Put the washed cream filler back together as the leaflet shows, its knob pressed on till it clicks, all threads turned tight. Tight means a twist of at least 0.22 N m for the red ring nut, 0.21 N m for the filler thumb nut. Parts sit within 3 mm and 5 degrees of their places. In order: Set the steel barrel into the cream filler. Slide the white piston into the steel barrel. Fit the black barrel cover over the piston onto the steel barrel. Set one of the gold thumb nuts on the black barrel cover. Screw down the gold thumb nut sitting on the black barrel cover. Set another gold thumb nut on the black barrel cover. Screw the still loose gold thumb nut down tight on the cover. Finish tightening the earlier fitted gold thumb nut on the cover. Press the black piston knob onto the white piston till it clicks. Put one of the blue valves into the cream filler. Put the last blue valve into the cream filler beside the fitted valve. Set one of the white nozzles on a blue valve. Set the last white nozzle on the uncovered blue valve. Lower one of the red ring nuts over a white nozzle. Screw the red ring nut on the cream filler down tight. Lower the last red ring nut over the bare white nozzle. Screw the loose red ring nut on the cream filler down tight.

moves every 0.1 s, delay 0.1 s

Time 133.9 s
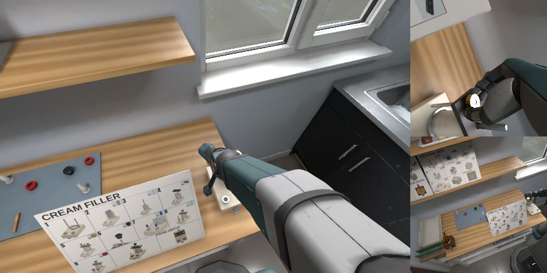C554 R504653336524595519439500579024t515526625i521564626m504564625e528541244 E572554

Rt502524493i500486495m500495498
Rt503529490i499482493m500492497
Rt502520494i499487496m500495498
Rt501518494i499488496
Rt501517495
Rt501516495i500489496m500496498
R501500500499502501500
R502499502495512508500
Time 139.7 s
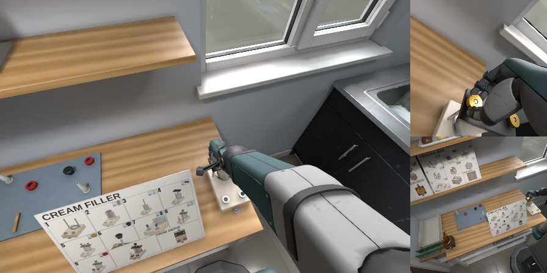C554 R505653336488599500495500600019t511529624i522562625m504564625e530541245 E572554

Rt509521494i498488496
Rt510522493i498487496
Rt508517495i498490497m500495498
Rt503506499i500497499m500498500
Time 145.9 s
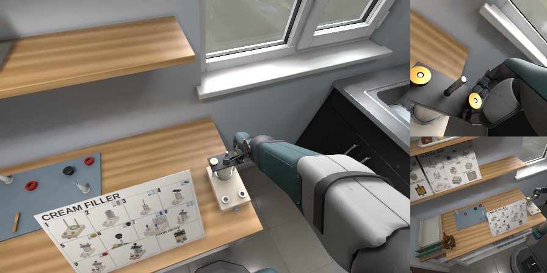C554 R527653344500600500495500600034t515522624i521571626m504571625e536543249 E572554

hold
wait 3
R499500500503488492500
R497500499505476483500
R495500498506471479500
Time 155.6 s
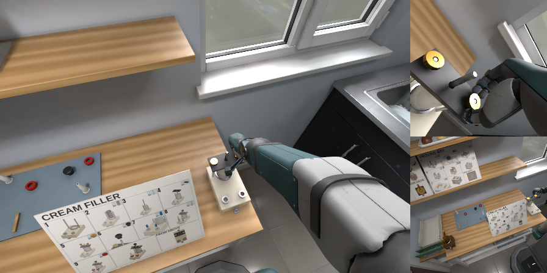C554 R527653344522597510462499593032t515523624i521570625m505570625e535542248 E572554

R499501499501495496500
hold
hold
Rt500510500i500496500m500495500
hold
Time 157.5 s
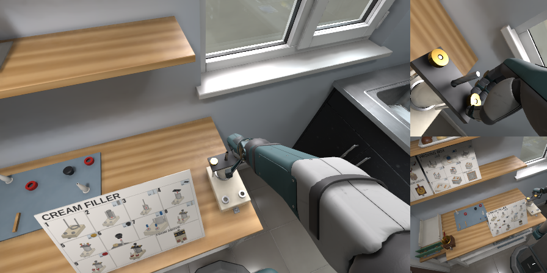C554 R527653344514599504473500596019t512530624i522564625m504564625e536542248 E572554

R506499502497532523500t506523492i499488496
R507499501499532523500
R506500500501526518500
R505500500501514510500
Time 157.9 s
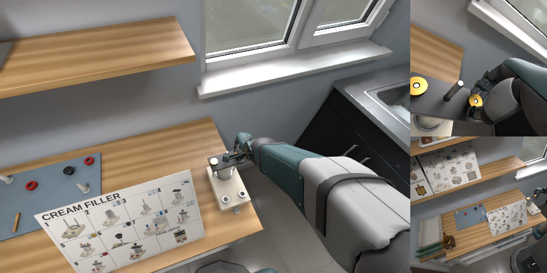C554 R527653344485599502515500599019t511530624i522564625m504564624e537542248 E572554

Rt508522493
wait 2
Rt504512497i499494498m500497499
Rt499500500i500499500m500499500
R501499501t499498500i500502500m500502500
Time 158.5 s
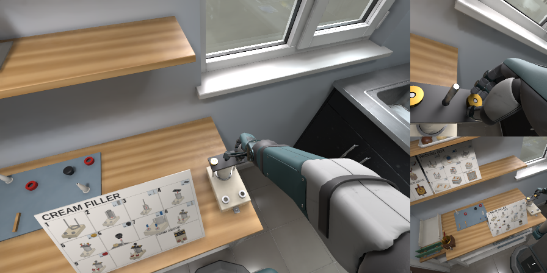C554 R527653344483598503519500598020t512529624i522564625m504564624e537542248 E572554

R500499500500497498500t500496500i500504500m500505500
R497500500500481486500t500497500i500505500m500506500
R494500500500463474500i500503500m500503500
R494501498504455467500t502497500
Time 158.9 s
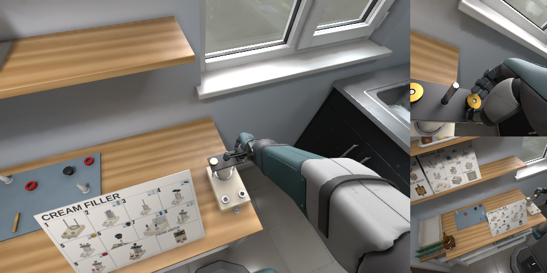C554 R527653344490599502509499600028t511525624i522568625m504568624e537542248 E572554

R495500497508457469500t503498500i499501500m500500501
R496500497506473480500t503499500m500501501
Rt502500500
R499501500500498499500
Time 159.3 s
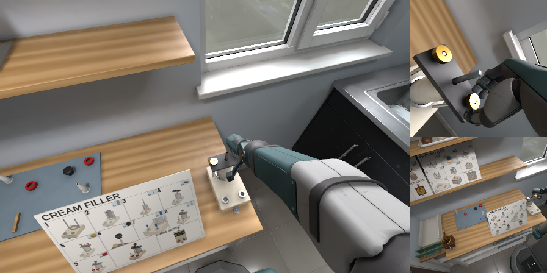C554 R527653344526595514455500589032t514523624i522570625m504570625e535542248 E572554

R500500500500500500500
hold
Rt501506500i500495500m500495500
Ri500491500
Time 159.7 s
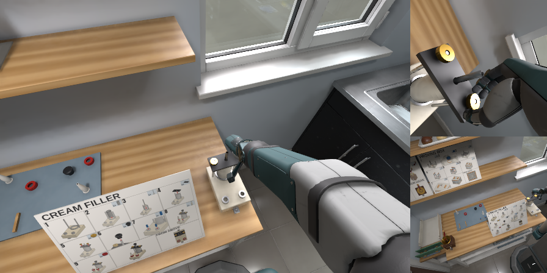C554 R527653344527595514454500589032t514523624i521570625m504570625e535542248 E572554

Ri500496500m500495500
Rt500499500i499500500m500495500
Rt501506498i499496499m500498499
Rt502518495i499488497m500496498
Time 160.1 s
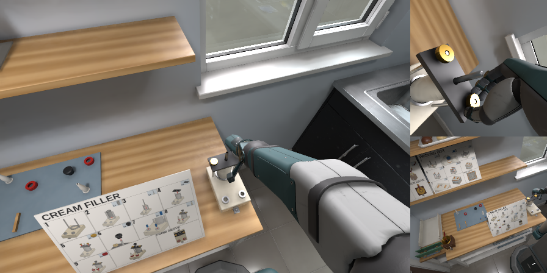C554 R527653344527595514454500589023t515527624i521565625m504564625e535542247 E572554

Rt503526491i500483494m501493496
Rt502521494i500487496m501495498
Ri499486496m500494498
Rm500494498
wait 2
R501500500500502501500
R502499501497512508500
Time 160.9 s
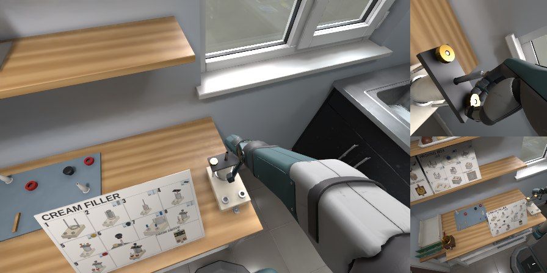C554 R526653344527595514455500589020t514528624i521564625m504563625e535542248 E572554

R504499502494523516500
R505499503494529521500
R506499502495531522500t506522493i499486495
R507499501498532522500
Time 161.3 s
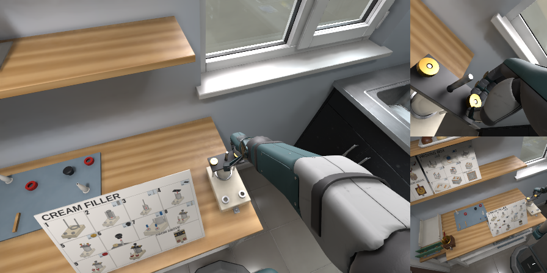C554 R527653344503600501490499600020t512528624i521563625m504564625e536543249 E572554

R507500500500530521500t507521493i499488496
R506500499501520514500
hold
hold
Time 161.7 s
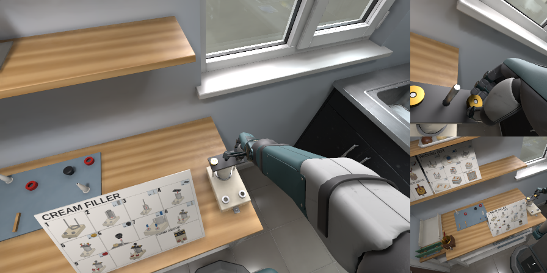C554 R527653344483598503519500598019t511529624i521563625m504564625e537542248 E572554

Rt509520494
Rt507515496i499491497m500495499
Rt502505499i500497499m500498500
Rt499499500i500501500m500501500
R502500500t500497500i500503500m500503500
R500500500500497498500t500495500i499505500m500505500
R497500500500481486500t502496500i499506500m500505500
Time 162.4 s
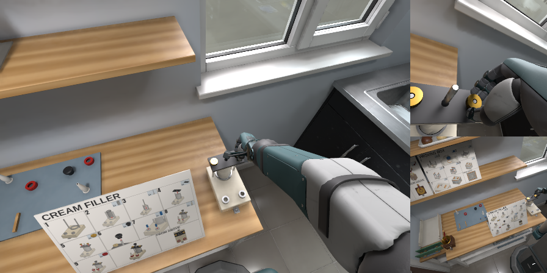C554 R527653344483598503519500598024t511527624i522565626m504565625e537542248 E572554

R495500499501464474500t503497500
R494500498504455467500t503499500i500502500
R495500497507457469500t502500500
R497500497506473480500
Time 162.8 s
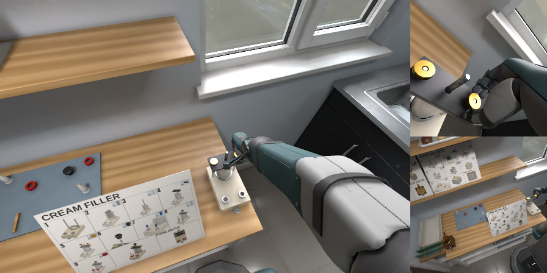C554 R527653344517598507469499595033t514523624i521570626m504570625e535542248 E572554

hold
R499500500
hold
hold
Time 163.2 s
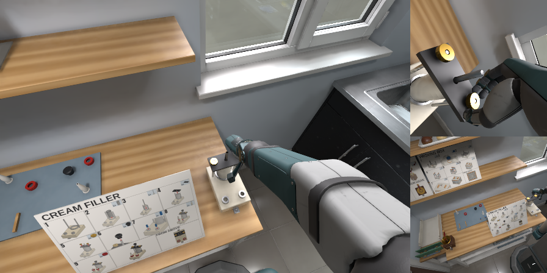C554 R527653344527595514454500589032t514523624i521570626m504570625e535542247 E572554

hold
Rt501510500i500495500m500495500
hold
Rt500504500i500494500m500495500
R500500500t500498500i500494500m500495500
